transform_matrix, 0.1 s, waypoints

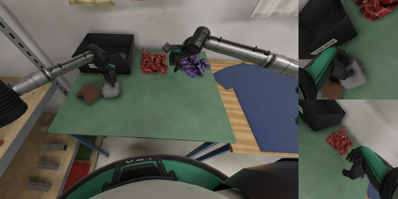R 541 -210 1014, 1 0 -100, 100 5 1, 34, tips 15 22 124, 21 72 125, 4 71 125, -12 72 121, -27 74 109. L 576 121 909, -31 1 -95, -95 2 31, 34, tips 15 -22 124, 21 -71 125, 4 -72 125, -12 -72 121, -28 -74 109. Base. Head -9 54. Camera 81 -11 1423, 56 -9 -83, -15 -99 0
right matrix: -0.053 0.999 0.006 0.541 0.999 0.053 -0.001 -0.210 -0.001 0.006 -1.000 1.014; gripper: 0.034; thumb: 0.015 0.022 0.124; index: 0.021 0.072 0.125; middle: 0.004 0.071 0.125; ring: -0.012 0.072 0.121; little: -0.027 0.074 0.109
left matrix: -0.025 -0.950 -0.311 0.576 -1.000 0.023 0.010 0.121 -0.002 0.311 -0.950 0.909; gripper: 0.034; thumb: 0.015 -0.022 0.124; index: 0.021 -0.071 0.125; middle: 0.004 -0.072 0.125; ring: -0.012 -0.072 0.121; little: -0.028 -0.074 0.109
base: 0.000 0.000 0.000
head: -0.150 0.950

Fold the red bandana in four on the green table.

right matrix: -0.063 0.998 0.004 0.542 0.998 0.063 -0.001 -0.211 -0.001 0.004 -1.000 1.014; little: -0.027 0.073 0.109
left matrix: -0.025 -0.950 -0.311 0.576 -1.000 0.023 0.010 0.121 -0.003 0.312 -0.950 0.924; gripper: 0.035
head: -0.137 0.947
